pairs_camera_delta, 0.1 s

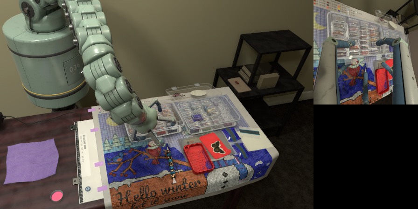R -3 81 978, 28 24 93, 82 45 -36, 110, tips 0 -61 191, 58 -19 191, 36 49 191, -36 49 191, -59 -19 191. Camera 1544, 4 -74 -67

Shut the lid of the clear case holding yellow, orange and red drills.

position x=+0 y=+3 z=+5 rotation rx=+1.0 ry=+0.4 rz=-0.5 grip=+1 thumb thumb_x=+0 thumb_y=+0 thumb_z=+0 index index_x=+0 index_y=+0 index_z=+0 middle middle_x=+0 middle_y=+1 middle_z=+0 ring ring_x=+0 ring_y=+0 ring_z=+0 little little_x=+1 little_y=+0 little_z=+0
